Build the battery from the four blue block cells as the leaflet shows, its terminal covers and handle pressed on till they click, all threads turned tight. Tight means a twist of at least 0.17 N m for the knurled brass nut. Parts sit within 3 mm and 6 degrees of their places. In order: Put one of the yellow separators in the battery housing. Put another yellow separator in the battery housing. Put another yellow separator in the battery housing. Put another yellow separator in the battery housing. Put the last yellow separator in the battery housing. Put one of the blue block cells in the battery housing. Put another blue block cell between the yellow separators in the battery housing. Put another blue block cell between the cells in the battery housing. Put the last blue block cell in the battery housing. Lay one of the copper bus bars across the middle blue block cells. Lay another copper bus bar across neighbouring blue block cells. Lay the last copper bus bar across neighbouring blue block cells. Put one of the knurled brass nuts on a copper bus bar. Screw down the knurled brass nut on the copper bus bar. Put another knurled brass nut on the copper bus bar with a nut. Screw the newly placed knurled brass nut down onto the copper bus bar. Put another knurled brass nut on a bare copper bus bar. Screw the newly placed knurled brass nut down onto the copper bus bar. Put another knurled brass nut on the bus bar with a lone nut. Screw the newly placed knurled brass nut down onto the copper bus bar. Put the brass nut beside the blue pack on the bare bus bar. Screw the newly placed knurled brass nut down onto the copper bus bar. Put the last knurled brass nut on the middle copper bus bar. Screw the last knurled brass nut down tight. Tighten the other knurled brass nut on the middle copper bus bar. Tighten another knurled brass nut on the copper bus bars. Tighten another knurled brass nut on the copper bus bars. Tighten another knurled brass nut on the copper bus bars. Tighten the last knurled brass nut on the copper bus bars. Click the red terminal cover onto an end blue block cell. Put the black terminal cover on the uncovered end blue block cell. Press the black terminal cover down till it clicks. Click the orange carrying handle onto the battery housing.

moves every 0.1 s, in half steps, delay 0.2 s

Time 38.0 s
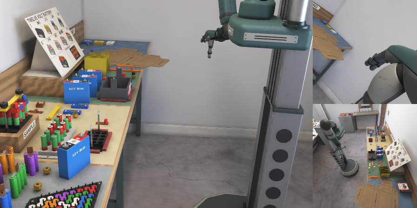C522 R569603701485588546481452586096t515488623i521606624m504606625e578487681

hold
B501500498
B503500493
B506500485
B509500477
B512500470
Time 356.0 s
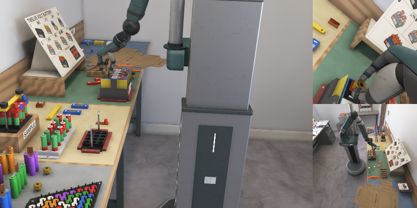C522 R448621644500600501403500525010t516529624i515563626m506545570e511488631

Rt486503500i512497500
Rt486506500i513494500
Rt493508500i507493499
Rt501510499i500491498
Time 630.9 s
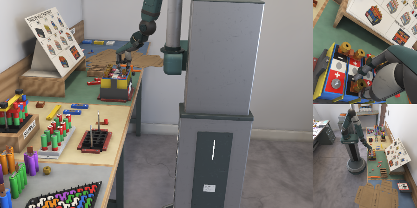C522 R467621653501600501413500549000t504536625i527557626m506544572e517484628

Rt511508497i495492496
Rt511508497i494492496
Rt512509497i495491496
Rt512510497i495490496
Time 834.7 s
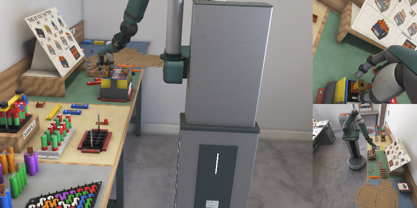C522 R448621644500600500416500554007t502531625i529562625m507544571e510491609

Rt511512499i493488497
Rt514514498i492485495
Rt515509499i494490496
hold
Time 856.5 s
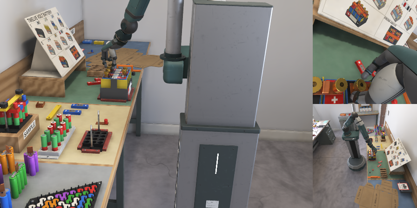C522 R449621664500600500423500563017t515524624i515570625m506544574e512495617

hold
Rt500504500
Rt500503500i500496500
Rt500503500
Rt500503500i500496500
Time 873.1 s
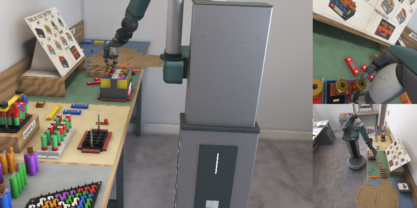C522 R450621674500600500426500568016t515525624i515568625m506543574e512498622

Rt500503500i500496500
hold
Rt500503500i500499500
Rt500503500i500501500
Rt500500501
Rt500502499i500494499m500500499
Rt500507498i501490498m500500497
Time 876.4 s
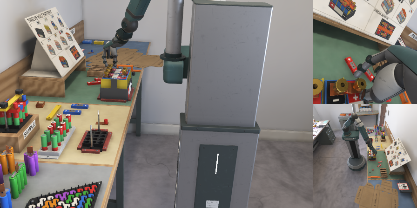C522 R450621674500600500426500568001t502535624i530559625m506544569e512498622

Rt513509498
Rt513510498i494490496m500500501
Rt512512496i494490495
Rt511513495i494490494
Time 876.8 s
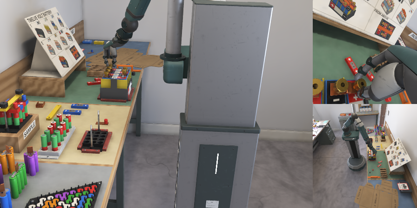C522 R450621673500600500426500568000t507535625i527556625m506544569e512497621

Rt512514494
Rt512515494i496489495
Ri496488496
hold
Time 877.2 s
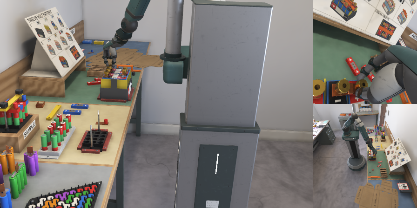C522 R449621673500600500426500567003t511534624i522559624m506544570e512498621

Rt505498500i496504501
Rt505496500i497507500
Rt505495500i497508500
Rt499496500i501504500
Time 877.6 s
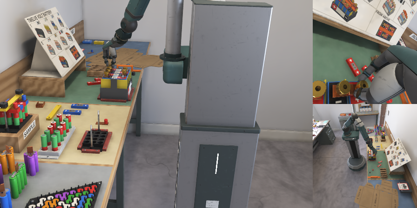C522 R449621673500600500426500567006t512532624i518560625m506544570e512498621

Rt491499500i507501500
Rt486503500i513497500
R500500500t486507500i513494500
Rt493508500i507492500
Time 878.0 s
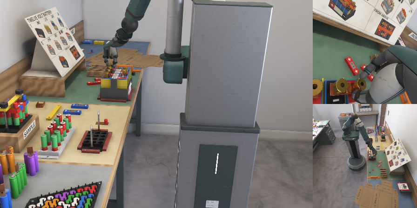C522 R450621674500600500426500568013t511527624i520567625m506544570e512498622

Rt503511499i499489498
R501500501t510515498i493485496
Rt512515497i493485495
Rt513509498i495491496
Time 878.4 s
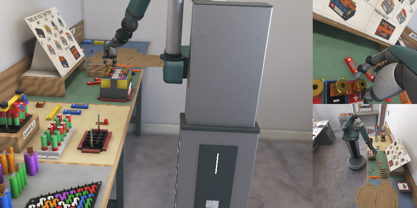C522 R450621673500600500426500568001t502535624i529559625m506544570e512498621

Rt513509498i495491496
Rt513510497i494490495
Rt513512496i494490495
Rt515512495
Rt515513495i495489495
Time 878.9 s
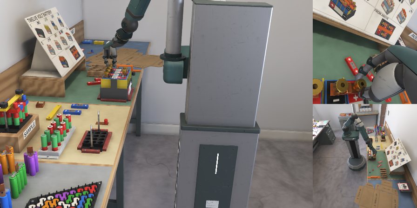C522 R450621673500600500426500568000t504536624i525557625m506544570e512498621

Rt516514495
Rt516515495i497487495
hold
Rt512496501i497505501
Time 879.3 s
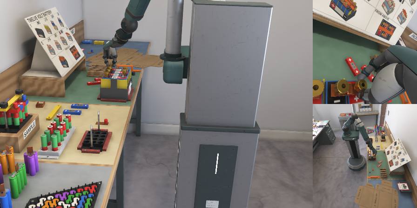C522 R449621673500600500426500567003t505534623i520559625m506544570e512498621

Rt511494501i497508501
R506498503t508495500i498507500
Rt496498500i504503500
Rt489502500i511499500
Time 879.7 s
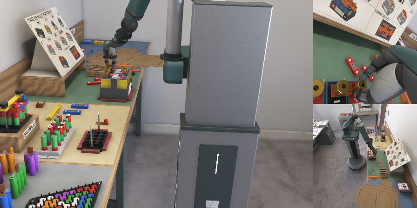C522 R449621673500600500426500567010t515530624i516565626m506544570e512498621

Rt486506500i514495500
Rt489508500i510493500
Rt498509500i502491499
Rt507513499i495487497
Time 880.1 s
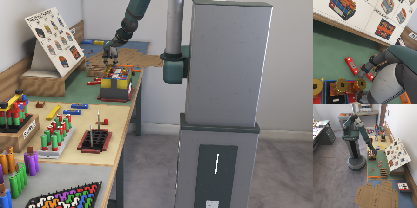C522 R450621674500600500426500568011t505529624i526566626m506544570e512498622

Rt512515497i492484494
Rt513509498i494489496
Rt513509498
Rt513510497
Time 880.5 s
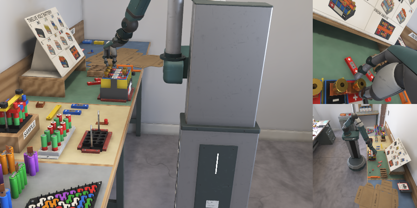C522 R450621674500600500426500568000t504537624i527557625m506544570e512498622

Ri495489495
Rt513512496i494488495
Rt514513495i494488494
hold
Rt515515495i497487495
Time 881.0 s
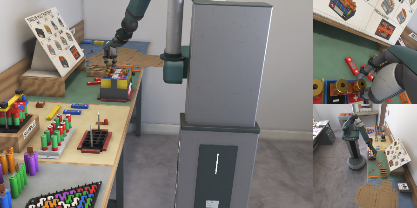C522 R450621673500600500426500568002t505535624i522559625m506544570e512498621

Ri498486495
Rt511513496i498488496
Rt511504498i498496498
Rt511495500i497505500
Rt511494501i498507500
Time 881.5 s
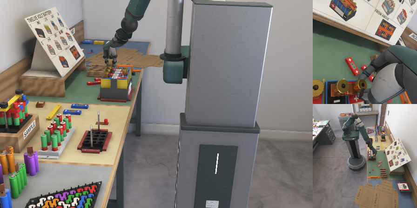C522 R449621673500600500426500567004t506534623i518561625m506544570e512498621

hold
Rt501497500
Rt499499500
Ri501500500
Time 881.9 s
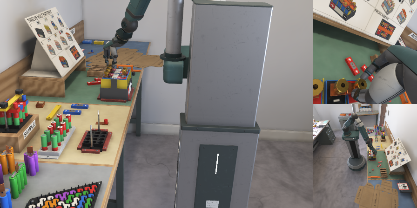C522 R450621673500600500426500568013t517528624i515567625m506544570e512498621

Ri500499500m500500501
Rt499499500m500499504
Ri499500500
R500500500501498499500i500501500m500500502
R499500499505488494500m500500501
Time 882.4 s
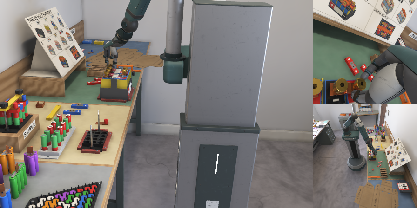C522 R450621674500600500426500568014t515526624i515568625m506544573e512498622

R497500497511480491500
R497500497508484494500
R500500497503494497500
hold
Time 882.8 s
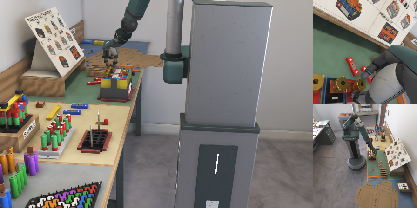C522 R450621674504600505420500561015t515526624i515569625m506543574e512498621

hold
Rt500503500i500496500
hold
Ri500496500
Rt500503500i500496500
Ri500501500
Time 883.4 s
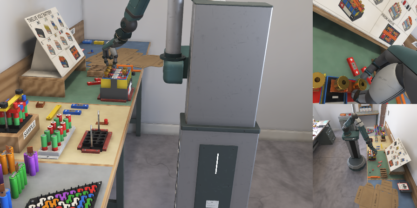C522 R450621673504600505420500560012t515528624i515566625m506543574e512498621

Rt500503501
hold
Rt500504500
Rt500501500i500499500
Rt500506498i500494499m500500499
Rt500509497i501491498m500500497
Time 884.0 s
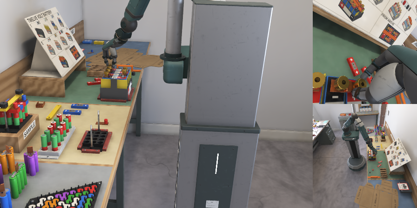C522 R450621673504600505420500560007t516532625i515565625m506543574e512498621

Rt500507498i501494499
Rt500507498i501494498m500500497
Rm500500497
Rt500508498i500493498m500500497
Rm500500497
Rm500500497
Rm500500497
Rt500509497i501492498m500500497
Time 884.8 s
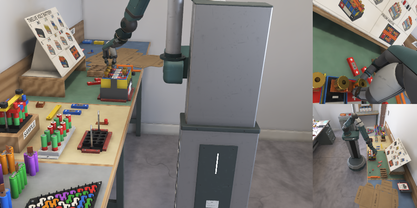C522 R450621673504600505420500560006t516533624i515564625m507544568e512498621

Rm500500497
Rm500501498
Rt500510497i501491498m500501498
hold
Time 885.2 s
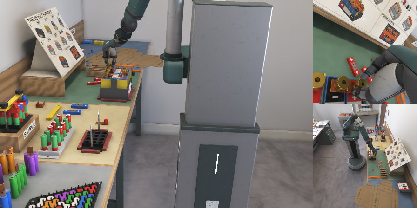C522 R450621673504600505420500560006t516533624i515564625m507544564e512498621

Rm500501499
Rt500511497i502490497
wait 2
Rt501508498i501492498m500500501
Rt500496500i499504500m500500502
Rt499495500i501505500m500499503
Rt494497500i506503500
Rt488502500i511499500m500500502
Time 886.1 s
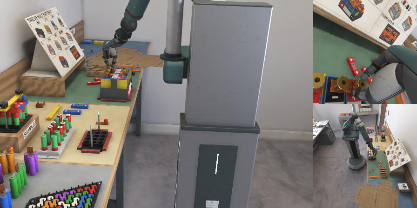C522 R450621673504600505420500560010t516531624i515566625m507545564e512498621

Rt486506500i512495500m500500502
Rt491507500i508493500m500500502
Rt500510499i501491499
Rt509514498i495487497m500500501
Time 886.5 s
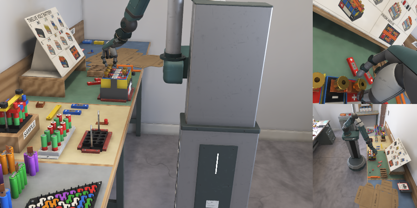C522 R450621673504600505420500560007t502532624i528565625m507545567e512498621

Rt512516497i493485495m500500501
Rt514511498i495490496
Ri495490496
Rt514512497
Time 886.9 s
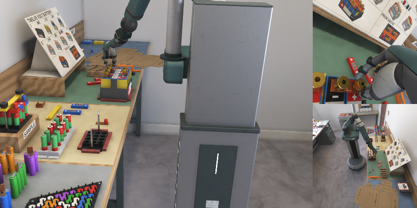C522 R450621673504600505420500560000t504537624i526558625m507544568e512498621

Rt513513495i495489495m500500501
Rt514514495i495489495
Rt514515494i495488495
Rt514516494i496487495
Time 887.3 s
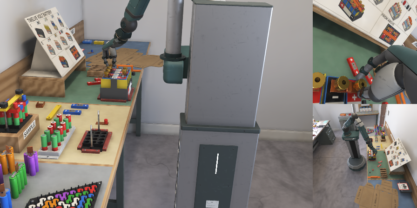C522 R450621673504600505420500560002t506535624i523559625m507544569e512498621

hold
hold
Rt510499500i497504500
Rt510496500i497507500
R503498503t509496500i498507500
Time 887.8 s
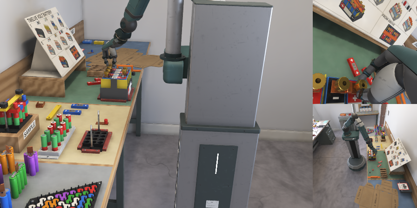C522 R449621673504600506420500560004t507533624i518561625m507544569e512498621

Rt498497500i502504500
Rt490500500i508500500
Rt486504500i513496500
Rt487507500i512494500
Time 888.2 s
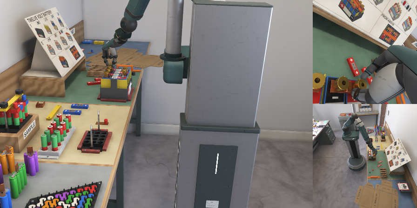C522 R449621673504600505420500560013t516529624i516568625m507545569e512498621

Rt495509500i505492500
Rt505513499i497488498
Rt512516497i493484495
Rt515511498i494489496
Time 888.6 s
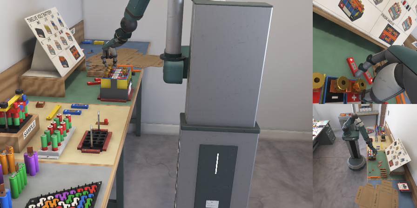C522 R450621673504600505420500560004t501534624i530562625m507545569e512498621

hold
Rt513511497i495490496
Rt513513496
Rt513514495i495489495
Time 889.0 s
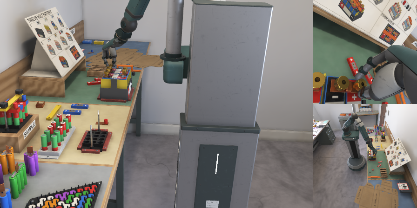C522 R450621673504600505420500560001t505536625i525558625m507545569e512497621

Rt514515495i495488495
Rt514516494i495488495
Rt514517494
hold
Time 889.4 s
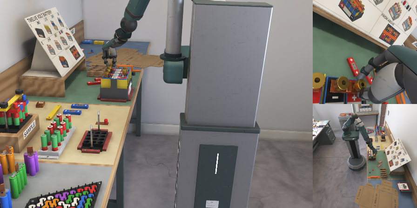C522 R449621673504600505420500560003t507534624i521560625m507545569e512498621

Rt510500500i497504500
Rt510497500i497506500
Rt509496500i497507500
Rt501497500i500504500
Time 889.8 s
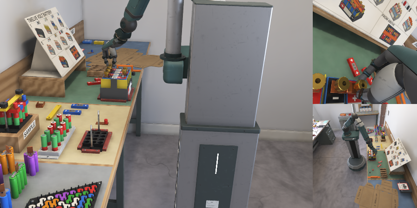C522 R449621673504600505420500560005t507533624i517561625m507545569e512498621

Rt493499500i507502500
Rt487503500i512497500
Rt486506500i513494500
Rt492508500i508493500
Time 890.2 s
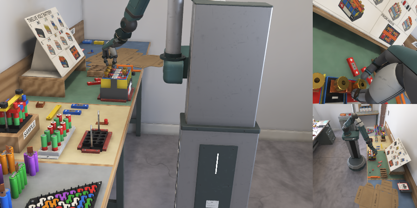C522 R449621673504600505420500560013t514528624i517568625m507545569e512498621

Rt501511499i500490498
Rt509515498i494486496
Rt512516497i493485495
Rt514511498i495490497
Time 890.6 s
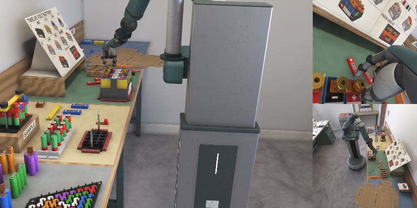C522 R450621673504600505420500560002t502536624i529560625m507545569e512498621

hold
Rt514512496i495491496
Rt513513495i494490495
Rt513515495
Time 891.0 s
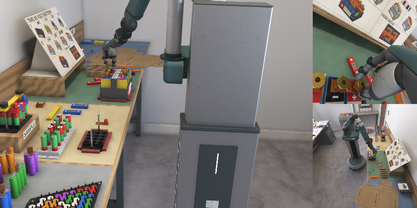C522 R450621673504600505420500560000t505536625i526558625m507545569e512497621

Rt514516494i496488495
Ri497487495
Rt514517494
hold
